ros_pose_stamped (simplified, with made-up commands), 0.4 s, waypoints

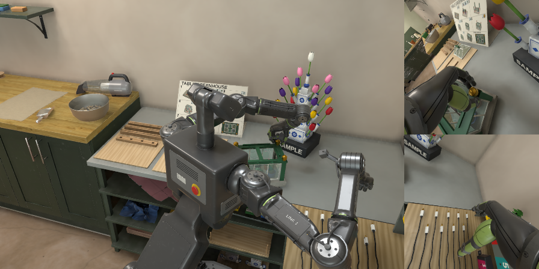R 333 -419 254, 0 0 -100, 100 0 0, 96, tips 15 -12 123, 21 106 124, 4 106 125, -13 107 122, -28 104 102. L 539 35 167, 0 0 -100, 16 -99 0, 28, tips 15 -25 125, 24 -68 125, 6 -68 125, -10 -40 66, -21 -39 59. Base. Camera -652 -740 1065, 57 63 -53, 74 -67 -1
right_pose: {position: {x: 0.3333, y: -0.4193, z: 0.2539}, orientation: {x: -0.707, y: -0.707, z: 0.001, w: 0.001}}
right_gripper: {position: 0.0960}
right_thumb: {thumb_x: 0.0150, thumb_y: -0.0121, thumb_z: 0.1231}
right_index: {index_x: 0.0211, index_y: 0.1057, index_z: 0.1242}
right_middle: {middle_x: 0.0040, middle_y: 0.1063, middle_z: 0.1253}
right_ring: {ring_x: -0.0125, ring_y: 0.1067, ring_z: 0.1216}
right_little: {little_x: -0.0281, little_y: 0.1044, little_z: 0.1022}
left_pose: {position: {x: 0.5385, y: 0.0345, z: 0.1672}, orientation: {x: 0.997, y: 0.078, z: 0.001, w: 0.001}}
left_gripper: {position: 0.0282}
left_thumb: {thumb_x: 0.0152, thumb_y: -0.0250, thumb_z: 0.1247}
left_index: {index_x: 0.0238, index_y: -0.0684, index_z: 0.1254}
left_middle: {middle_x: 0.0064, middle_y: -0.0681, middle_z: 0.1253}
left_ring: {ring_x: -0.0101, ring_y: -0.0403, ring_z: 0.0657}
left_little: {little_x: -0.0214, little_y: -0.0388, little_z: 0.0593}
base: {forward: 0.0000, left: 0.0000, turn_left: 0.000}

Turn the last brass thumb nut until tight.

right_pose: {position: {x: 0.3334, y: -0.4189, z: 0.2540}, orientation: {x: -0.707, y: -0.707, z: 0.001, w: 0.000}}
right_thumb: {thumb_x: 0.0149, thumb_y: -0.0120, thumb_z: 0.1231}
left_pose: {position: {x: 0.5377, y: 0.0344, z: 0.1664}, orientation: {x: 1.000, y: -0.005, z: 0.000, w: 0.000}}
left_gripper: {position: 0.0170}
left_thumb: {thumb_x: 0.0152, thumb_y: -0.0310, thumb_z: 0.1247}
left_index: {index_x: 0.0238, index_y: -0.0634, index_z: 0.1254}
left_middle: {middle_x: 0.0064, middle_y: -0.0631, middle_z: 0.1253}
left_ring: {ring_x: -0.0102, ring_y: -0.0410, ring_z: 0.0649}
left_little: {little_x: -0.0206, little_y: -0.0389, little_z: 0.0586}
base: {forward: 0.0007, left: -0.0003, turn_left: 0.001}
